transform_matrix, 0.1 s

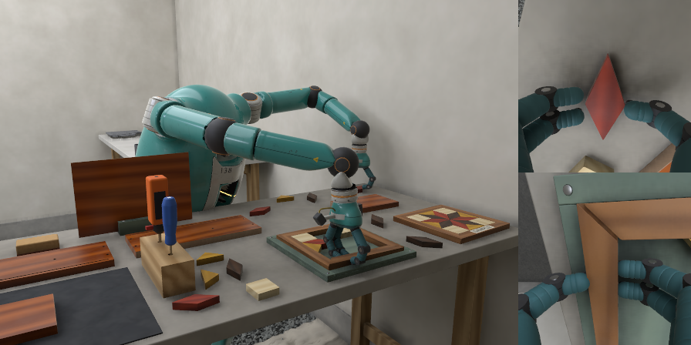R 673 -289 17, 9 -2 -100, -86 50 -9, 23, tips 0 -22 129, 12 18 130, -12 18 130. L 461 405 13, 0 -1 -100, 100 -7 0, 37, tips 0 27 129, 12 -27 131, -12 -27 130. Base. Camera 985 -1182 432, -52 83 -21, 85 52 -1
right matrix: -0.500 -0.861 0.093 0.673 -0.866 0.500 -0.025 -0.289 -0.025 -0.093 -0.995 0.017; gripper: 0.023; thumb: 0.000 -0.022 0.129; index: 0.012 0.018 0.130; middle: -0.012 0.018 0.130
left matrix: 0.071 0.997 -0.001 0.461 0.997 -0.071 -0.007 0.405 -0.007 -0.001 -1.000 0.013; gripper: 0.037; thumb: 0.000 0.027 0.129; index: 0.012 -0.027 0.131; middle: -0.012 -0.027 0.130
base: 0.000 0.000 0.000

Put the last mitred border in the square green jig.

right matrix: -0.500 -0.861 0.092 0.674 -0.865 0.501 -0.023 -0.289 -0.027 -0.091 -0.996 0.018; gripper: 0.027; thumb: 0.000 -0.025 0.129; index: 0.012 0.021 0.130; middle: -0.012 0.021 0.130
left gripper: 0.031; thumb: 0.000 0.025 0.129; index: 0.012 -0.022 0.131; middle: -0.012 -0.022 0.130
